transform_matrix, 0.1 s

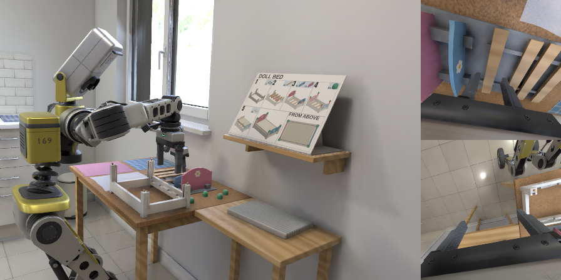R 261 -377 247, 0 0 -100, 0 100 0, 110. L 617 106 74, 17 0 -99, 0 100 0, 45. Base. Camera -316 -1362 547, 60 78 -18, 80 -60 6
right matrix: -1.000 0.000 0.000 0.261 0.000 1.000 0.000 -0.377 0.000 0.000 -1.000 0.247; gripper: 0.110
left matrix: -0.985 -0.005 0.170 0.617 -0.004 1.000 0.003 0.106 -0.170 0.002 -0.985 0.074; gripper: 0.045
base: 0.000 0.000 0.000

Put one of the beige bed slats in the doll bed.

left matrix: -0.985 -0.005 0.171 0.617 -0.005 1.000 0.002 0.106 -0.171 0.002 -0.985 0.072
